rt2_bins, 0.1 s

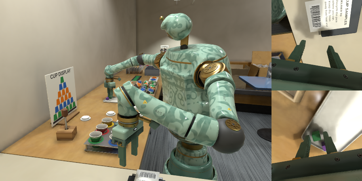R 365 -668 30, 0 0 -100, -32 95 0, 33. L 472 336 133, 1 0 -100, 75 66 0, 57. Base. Camera 609 872 518, -28 -92 -28, -96 29 -1

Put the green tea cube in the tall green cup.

0 128 128 128 128 128 128 178 128 128 128 128 128 128 123 128 128 128
